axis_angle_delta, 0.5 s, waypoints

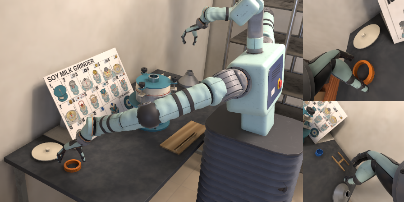R 524 -391 340, 0 0 -100, 99 16 0, 39, tips 12 13 104, 20 65 105, 5 65 106. L 599 517 41, 0 0 -100, -83 -56 0, 81, tips 13 10 103, 20 -89 104, 5 -89 105. Base. Camera -294 1413 978, 44 -77 -46, -85 -52 5

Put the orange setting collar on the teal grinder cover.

right position: 0.0 0.0 0.0; rotation: 0.95 0.31 0.05 0.1; gripper: 3.9; thumb: 0.0 0.0 0.0; index: -0.1 0.0 0.0
left position: 0.2 -0.2 -2.3; rotation: 0.42 0.25 -0.87 0.2; thumb: 0.0 0.0 0.1; index: 0.0 0.0 0.0; middle: 0.0 0.0 0.0
base: 0.0 0.0 0.0
